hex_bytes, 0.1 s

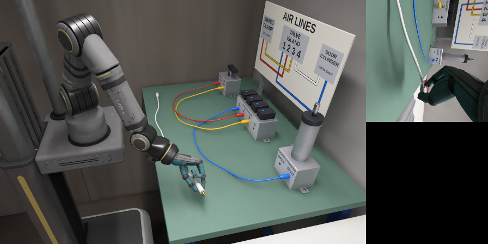R 46 587 505, 35 69 -63, 90 -7 43, 4, tips 13 28 104, 13 50 106, 5 38 52. Base. Camera 655, 0 58 82, 100 0 0

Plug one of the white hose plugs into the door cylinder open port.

7F68B48067607D8762FFF7FA81A7F38017E67F3800800800800800800
